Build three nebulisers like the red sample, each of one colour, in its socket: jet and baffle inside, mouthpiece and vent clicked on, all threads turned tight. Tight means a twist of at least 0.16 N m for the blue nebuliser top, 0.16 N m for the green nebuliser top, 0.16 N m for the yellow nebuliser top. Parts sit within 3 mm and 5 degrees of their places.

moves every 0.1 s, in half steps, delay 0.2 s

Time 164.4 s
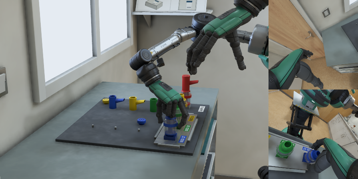C516 R529620568500600500585500447056t513511625i524582625m507583626r490541561l478540556e563555634 L546554482500600500599500511096t515512623i521394624m504394625r487393622l472396602e615557433

Rt501500500r500500502
Rr500500502l500500502
Rr500500502
R500484500r500500502
R500462500t500501500i500499500m500498500
R500428502t500505500i500495500m500495500
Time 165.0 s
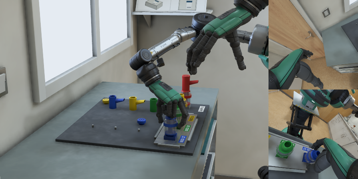C516 R529620568500600500585500447056t515511625i524582625m507583626r490540565l478539560e563554634 L546554482500600500599500511096t515512623i521394624m504394625r487393622l472396602e615557433

R502404504500498500500m500495500e510458499
R496414536500476500500t500505500i500495500m500495500e510464499
R490450579500446500500t500501500i500499500m500499500e504486500
R484486615500424498500t501507499i500496500m499496499r500500499l501500499e501504506
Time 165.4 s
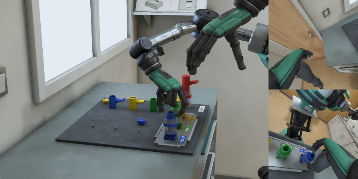C516 R529605569500600500586500449047t515515625i524577625m507578626r490540566l478539560e565547634 L546554482500600500599500511096t515512623i521394624m504394625r487393622l472396602e615556433

R481498625500418498500t500502500i500499500m500499500r500500501l501500500e501506510
R480500627502416498500e507490511
R483500625502416500500r500500501e515464510
R483500625502414500500t500499500e525446511
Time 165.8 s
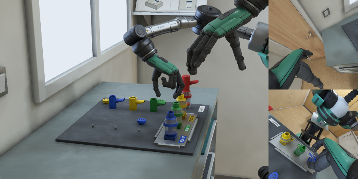C516 R525602593500600499600500503041t515519624i524575625m507575625r490540566l479539560e566548637 L546554482500600500599500511096t515512623i521394624m504394625r487393622l472396602e615557433

R485502625502414500500e527458525
R483514625504416500500e530482543
R483528623504420500500e530498556
R484550615504426498500
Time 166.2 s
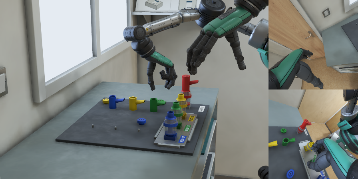C516 R521602617499600499582501557042t515518624i524575625m507575626r490540566l479539560e572540642 L546554482500600500599500511096t515512623i521394624m504394625r487393622l472396602e615557433

R485564601502434500500
R490566575502448500500
R493556550502464500500
R495536526502480500500
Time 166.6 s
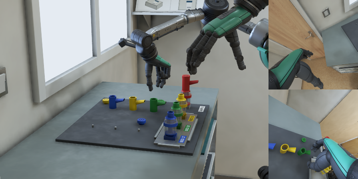C516 R518612636500600499553501585042t515518624i524575625m507575626r490540566l479539560e577543653 L546554483500600500599500511096t515512623i521394624m504394625r487393622l472396602e615557433

hold
R500502502
hold
hold
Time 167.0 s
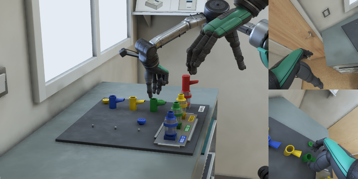C516 R518618640500600500542500591042t515518624i524575625m507575626r490540566l479539560e578544655 L546554482500600500599500511096t515512623i521394624m504394625r487393622l472396602e615557433

R500512498
R500526496t500503500i500497500m500497500
R502532496t500505500i500495500m500494500
R502528498t500505500i500495500
R500518500t500505500i500495500m500494500
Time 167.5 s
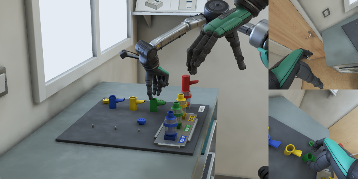C516 R518621640500600500542500591039t515520624i524574625m507574626r490540566l479539560e577546654 L546554482500600500599500511096t515512623i521394624m504394625r487393622l472396602e615557433

Rt500504500i500495500m500494500
Rt500504500i500495500m500494500
Rt500505500i500495500m500494500
Rt500501500i500494500m500499500
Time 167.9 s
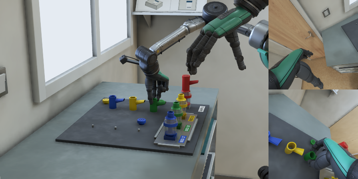C516 R518624640500600500542500591026t515525625i524567626m507566626r490540566l479539560e577547654 L546554482500600500599500511096t515512623i521394624m504394625r487393622l472396602e615557433

Rt500507498i500497499m499496498r500500499l500500499
Rt501518495i499493497m499491496r500500497l500500498
R500488500t502522493i498492496m499490495l500500497
R502466500t502520494i498491497m500490496r500500497
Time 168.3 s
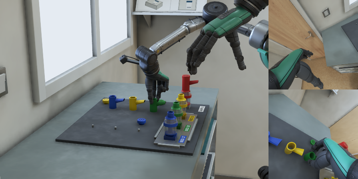C516 R518624640500600500542500591023t515526625i524564626m506564626r490540566l479539559e577547654 L546554482500600500599500511096t515512623i521394624m504394625r487393622l472396602e615557433

R505436488t502520494i499490497r500500497l501500497
R512410467m500490496e511460491
R518392448r499500497l500500498e510452483
R520386442t502523493i498489497m499488496r499500497l500500498e510450479
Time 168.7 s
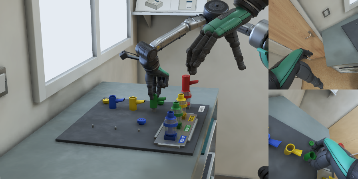C516 R518616639500600500542500591021t515528624i524564625m506564625r491540562l479539556e579543654 L546554482500600500599500511096t515512623i521394624m504394625r487393622l472396602e615557433

R523394434t503525492i497488497m499487495l500500498
R527410418t503528490i497486496m499486494r500501497l500501498
R533438401l500501498e495458453
R538466387e488464444
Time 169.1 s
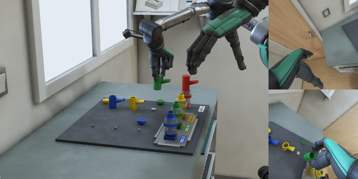C516 R522594626499600500542500591021t515528624i524564625m506563626r490540559l479539553e580533650 L546554482500600500599500511096t515512623i521394624m504394625r487393622l472396602e615556433

R541492382r500501499l500501499e482474440
R541508382e478486439
R535514399
R526514422r500502499l500501499
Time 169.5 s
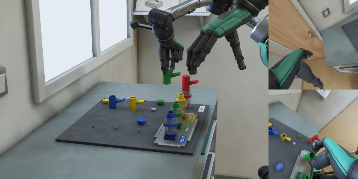C516 R531589602500600501542499591020t515528624i524564625m505563625r490541557l478541551e577528638 L546554482500600500599500511096t515512623i521394624m504394625r487393622l472396602e615556433

R517512454
R508508479
R502502496t501520494i499489497m501490496
R500500502498500500500t501519494i499490497
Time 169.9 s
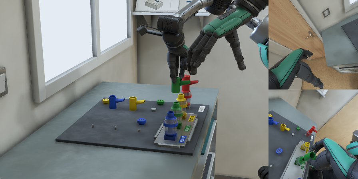C516 R535591591500600501542499591020t515528624i524564625m505563625r490543556l478542551e574527631 L546554482500600500599500511096t515512623i521394624m504394625r487393622l472396602e615556433

hold
R500502500
R500520502498506500500
R499538506498514500500
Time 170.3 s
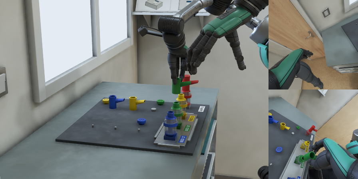C516 R535591591500600500542500591021t515528624i524564625m507564626r490543556l478542551e574528632 L546554482500600500599500511096t515512623i521394624m504394625r487393622l472396602e615556433

R499544508
R498538504500506500500
R500530500
R502526500500502500500
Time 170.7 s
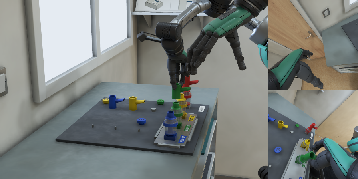C516 R535598592500600499548501588021t515528624i524564625m507564626r490543556l478542551e572531632 L546554482500600500599500511096t515512623i521394624m504394625r487393622l472396602e615557433

R502522500
R500522500t502521493i498489496e498502498
Rt503524492i497488496m499488495
R498510500t503527491i497487496m499487495
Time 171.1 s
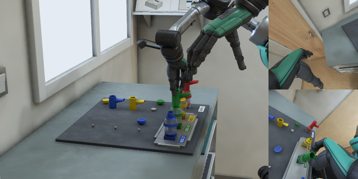C516 R535602591500600499549501587021t515528624i524564625m507564625r490543556l478542551e571532632 L546554482500600500599500511096t515512623i521394624m504394625r487393622l472396602e615556433

R498510500500500500500t504529490
hold
Rm500486494
R500508500t502515496i499493498m500493497
R500504500t499500500i500499500m500499500
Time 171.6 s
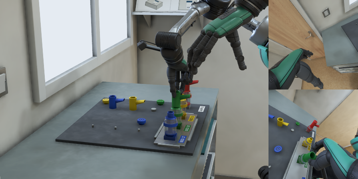C516 R535603591500600500549501587021t515528624i524564625m507563625r490543556l478542551e572532632 L546554482500600500599500511096t515512623i521394624m504394625r487393622l472396602e615556433

Rt500499500i500501500m500501500
R498504500t500499500i500502500m500502500
Rt500499500i500502500m500502500
R500500500t500498500i500503500m500503500
Rt500494500i500507500m500508500r500498504l501498503
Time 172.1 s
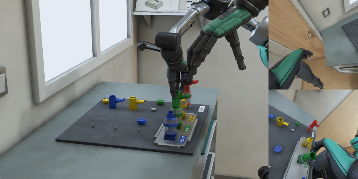C516 R535603591500600499549501587026t514525624i524566625m506566625r490543556l478542551e572532632 L546554482500600500599500511096t515512623i521394624m504394625r487393622l472396602e615557433

Rt501495500i500506500l500499503
Rt501497500m500504500r500498507l501498506
Rl500499503
R500488500t500498500i500503500m500502500
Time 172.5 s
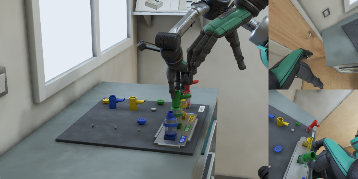C516 R535603591500600499549501587037t515520624i524573625m506573625r490541562l478540555e572532632 L546554482500600500599500511096t515512623i521394624m504394625r487393622l472396602e615556433

R500470500r500500502l500500502
R481462528500496500500r500500502
R450468577500490500500r500500502
R426482613500486500500l500500502
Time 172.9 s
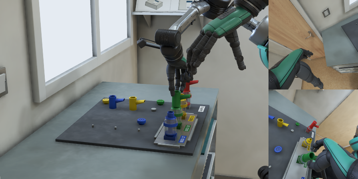C516 R534599593500600499548501588041t515519624i524575625m506575625r490541564l478540557e573531633 L546554482500600500599500511096t515512623i521394624m504394625r487393622l472396602e615556433

R419488622500486500500e512510539
R421496618502486500500e509512531
R421502614502484500500l501500501e504514523
R426520611502484500500
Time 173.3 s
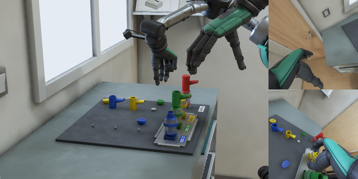C516 R517596618500600499538501592042t515518624i524575625m506575625r490541566l478540559e575533641 L546554483500600500599500511096t515512623i521394624m504394625r487393622l472396602e615556433

R428542605502486502500
R435566596502488502500
R443588582502488502500e479558512
R457588566502490502500e479558510
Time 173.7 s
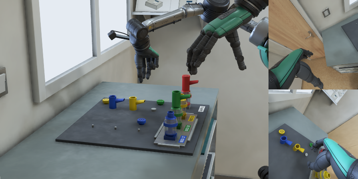C516 R503605638501600499530501595042t515518624i524575625m506575625r490541566l479539560e573539644 L546554482500600500599500511096t515512623i521394624m504394625r487393622l472396602e615556433

R469572547502494502500e483550506
R481544528502496502500e489536505
R493520511
R500508502
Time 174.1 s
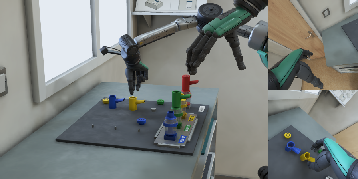C516 R497618646501600500526500597042t515518624i524575625m506575625r490541566l479539560e570549645 L546554482500600500599500511096t515512623i521394624m504394625r487393622l472396602e615556433

hold
hold
R498512498
R499522494t500503500i500497500m500497500
R499530494t500505500i500495500m500495500
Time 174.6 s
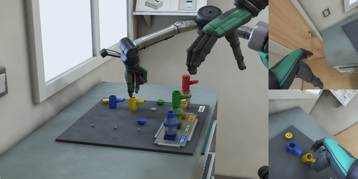C516 R497618646500600500526500597042t515518624i524575625m506575625r490541566l479539560e570550646 L546554482500600500599500511096t515512623i521394624m504394625r487393622l472396602e615556433

R500528498t500505500i500495500m500495500
R502518500t500505500i500495500m500495500
Rt500504500i500495500m500495500
R500500500t500504500i500495500m500495500
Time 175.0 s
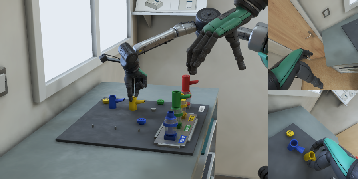C516 R497624645500600500526500597031t515524624i524570625m506569625r490541566l479539560e569553645 L546554482500600500599500511096t515512623i521394624m504394625r487393622l472396602e615557433

Rt500504500i500495500m500495500
Rt500500499i500494500m500499500
Rt500506499i499497499m500497499l500500499
Rt502518495i499493497m499492496r500500498l500500498
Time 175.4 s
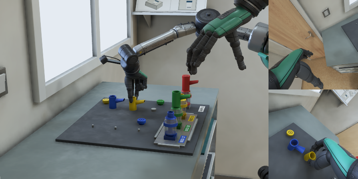C516 R497624645500600500526500597025t515526625i524565626m507566626r490541566l479539560e569553645 L546554482500600500599500511096t515512623i521394624m504394625r487393622l472396602e615556433

R500488498t503526492i498489496m499488495r500500497l500500497
R500464500t502520494i499491497m500491496
R511434493i498490497m500490496r500500497l501500497
R532408479t501519494r500500497
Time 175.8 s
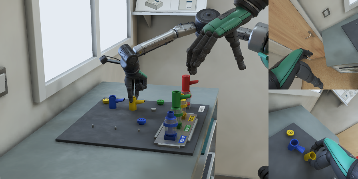C516 R497621645500600500525500597022t515528624i524565625m506565625r490540563l479540557e569552645 L546554482500600500599500511096t515512623i521394624m504394625r487393622l472396602e615557433

R548392467l501501498
R554384464t502522493i498489497m500489496r500500497l500500498
R561392458t502525491i498487496m500488495l500500498
R574410448t502528490i498486496m499486495r499501497l500500498
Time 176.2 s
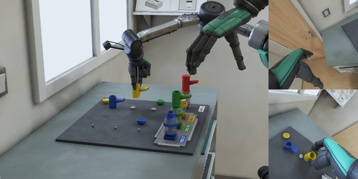C516 R503605641499600500525500597022t515528624i524565625m506565625r491540560l479540555e575542650 L546554482500600500599500511096t515512623i521394624m504394625r487393622l472396602e615556433

R587438437t502527490l500501498
R600468430i498486495m499486494e535466516
R604494427r500501499l500501499e531466509
R605508425e524474505
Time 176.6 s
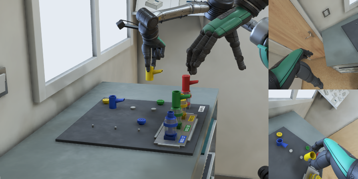C516 R518589630499600500525500597021t515528624i524565625m505565625r490541557l479541552e583535654 L546554482500600500599500511096t515512623i521394624m504394625r487393622l472396602e615556433

R591514435e514486501
R570514451r500501499e506492499
R543510470
R522506486
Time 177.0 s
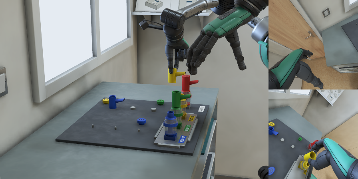C516 R539590616499600501525500597021t515528624i524564625m505564625r490542556l478541552e586531655 L546554482500600500599500511096t515512623i521394624m504394625r487393622l472396602e615557433

hold
hold
hold
R500520502498494498500
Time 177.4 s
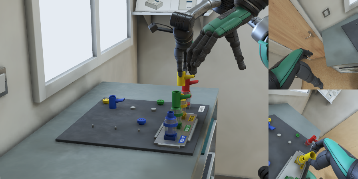C516 R542591615500600500526500597021t515528624i524564625m505564625r490542556l478541551e586531655 L546554482500600500599500511096t515512623i521394624m504394625r487393622l472396602e615556433

R502538504496486498500
R502546504t501527490
R500540502498492500500
R500532500
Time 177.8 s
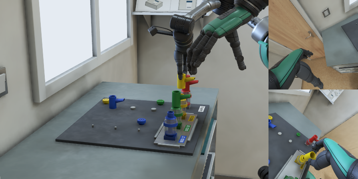C516 R542596615501600499520501598021t515528624i524564625m505564625r490542556l478541551e586533656 L546554482500600500599500511096t515512623i521394624m504394625r487393622l472396602e615557433

R500526500
R500520500
R502522500
R502520500500500500500
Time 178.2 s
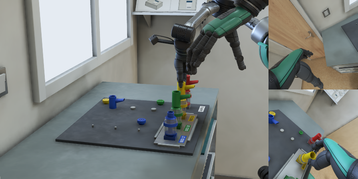C516 R542601615501600499518501598021t515528624i524564625m505564625r490542556l478541551e585535657 L546554482500600500599500511096t515512623i521394624m504394625r487393622l472396602e615556433

R500512500
hold
hold
R500508500t500514496i499493498m500494498
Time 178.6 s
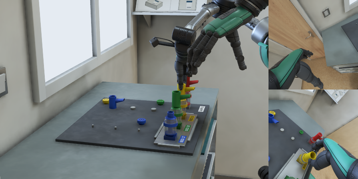C516 R542603615500600499518501598021t515528624i524564625m505564625r490542556l478541551e585536657 L546554482500600500599500511096t515512623i521394624m504394625r487393622l472396602e615556433

R500504500t501500500i500499500m500499500
Rt500499500i500501500m500501500
Rt500499500i500502500m500502500
Rt500499500i500502500m500502500
R500500500t500498500i500503500m500502500
Rt500494500i500507500m500507500r500500503l500499502
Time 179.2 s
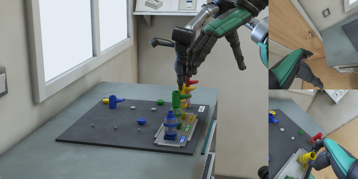C516 R542603615501600498518501598026t515526624i524566625m505566625r490542556l478541551e584536656 L546554482500600500599500511096t515512623i521394624m504394625r487393622l472396602e615557433

Rt500495500i500506500m501506500r500499504l501497503
Rt500497500i500503500r500497504l500498505
R500488500t500497500i500503500m501504500r500499505
R500472500l500500503e508484497
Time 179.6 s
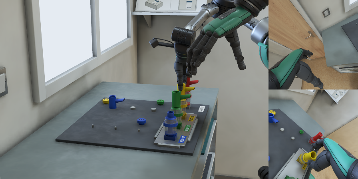C516 R542603615501600498518501598037t515521624i524573625m506572625r490542559l479539554e584536656 L546554482500600500599500511096t515512623i521394624m504394625r487393622l472396602e615556433

R474464515500496500500r500500504
R431470541500486500500l501500502
R395482561500480500500r500500502
R384488568502478500500l500500502
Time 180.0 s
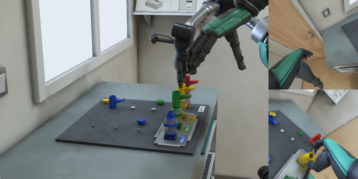C516 R539598617501600499516501599042t515518624i524575625m506576625r490540564l478539558e585534656 L546554482500600500599500511096t515512623i521394624m504394625r487393622l472396602e615556433

R384492568502476502500r500500501l500500501
R388494567502476502500e482506484
R391504565502478502500
R391512563502478504500
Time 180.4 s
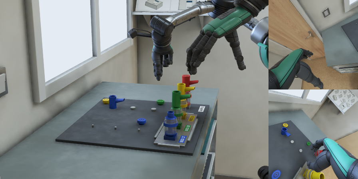C516 R513596631502600499499502600042t515518624i524575625m506576625r490540566l479539559e582536655 L546554482500600500599500511096t515512623i521394624m504394625r487393622l472396602e615556433

R393532561502478504500e462540480
R399550560502478502500e461558484
R410572555502482502500e460568482
R420584548502484502500e460566476
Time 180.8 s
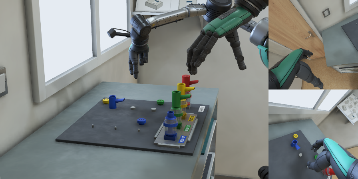C516 R494600642501600499486501599042t515518624i524575625m506576625r490540566l479539559e575543650 L546554482500600500599500511096t515512623i521394624m504394625r487393622l472396602e615557433

R436580535502486504500
R455564525502490502500
R472540515502494502500
R487518507
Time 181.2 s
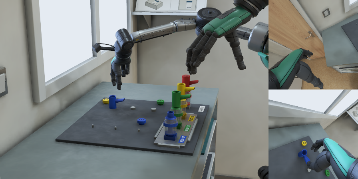C516 R479616651501600500475501597042t515518624i524575625m506576625r490540566l479539559e568554644 L546554482500600500599500511096t515512623i521394624m504394625r487393622l472396602e615556433

hold
R500500500500500502500
hold
R500502500
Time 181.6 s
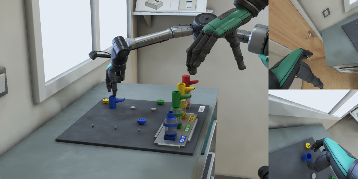C516 R477618652501600500474500597042t515518624i524575625m506576625r490540566l479539559e567556643 L546554482500600500599500511096t515512623i521394624m504394625r487393622l472396602e615556433

R498510498
R498522496t500503500i500498500m500498500
R498528496t500505500i500496500m500496500
R500526498i500496500
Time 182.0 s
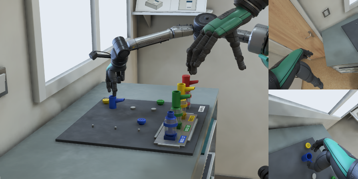C516 R477620651500600500474500597042t515518624i524575625m506576625r490540566l479539559e567557643 L546554482500600500599500511096t515512623i521394624m504394625r487393622l472396602e615556433

R500516500t500504500i500496500m500496500
Rt500504500i500496500m500496500
Ri500496500m500496500
Rt500504500i500496500m500496500
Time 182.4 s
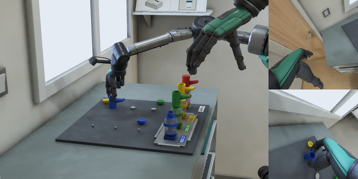C516 R477624651500600500474500597032t515524624i524570625m506571625r490540566l479539559e566559642 L546554482500600500599500511096t515512623i521394624m504394625r487393622l472396602e615556433

Rt500504500i500496500m500496500
Rt500501500i500496500m500496500
Rt500505499i499498500m500499500
Rt501516495i499494498m500494497r500500498l500501498
